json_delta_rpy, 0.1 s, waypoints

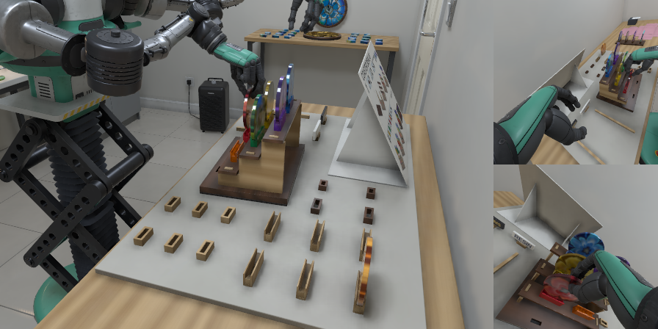R 455 109 197, 20 1 -98, 98 3 20, 3, tips 14 35 124, 23 52 126, 6 54 124, -10 43 56, -22 42 51. L 501 430 315, -22 -31 -92, -82 57 0, 40, tips 15 -19 125, 23 -74 125, 6 -74 125, -10 -40 66, -22 -39 59. Base. Camera 751 -827 501, -28 84 -46, 95 31 1

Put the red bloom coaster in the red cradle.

{"right": {"position": {"x": 0.0, "y": 0.0, "z": -4.0}, "rotation": {"roll": 0.0, "pitch": -0.1, "yaw": 0.4}, "grip": 0.00, "thumb": {"thumb_x": 3.0, "thumb_y": 19.9, "thumb_z": -6.9}, "index": {"index_x": -0.8, "index_y": -9.2, "index_z": -4.1}, "middle": {"middle_x": -0.6, "middle_y": -7.6, "middle_z": -3.9}, "ring": {"ring_x": -0.1, "ring_y": 0.2, "ring_z": -0.1}, "little": {"little_x": 0.4, "little_y": 0.0, "little_z": -0.1}}, "left": {"position": {"x": 0.4, "y": -0.9, "z": 0.7}, "rotation": {"roll": 0.0, "pitch": -0.1, "yaw": -0.2}, "thumb": {"thumb_x": -0.1, "thumb_y": 0.3, "thumb_z": 0.0}, "ring": {"ring_x": 0.0, "ring_y": -0.1, "ring_z": -0.4}, "little": {"little_x": 0.2, "little_y": 0.0, "little_z": 0.0}}, "base": {"forward": -0.1, "left": 0.5, "turn_left": 0.0}}
